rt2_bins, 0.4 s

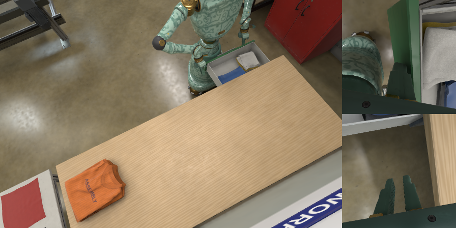R 342 -265 857, 45 7 -89, 89 0 45, 16. L 197 226 753, 30 0 -95, 90 -33 28, 0. Base. Camera 1049 -750 2189, -36 8 -93, 43 90 -9

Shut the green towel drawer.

0 128 128 128 128 128 128 218 157 128 127 127 110 131 255 128 128 128
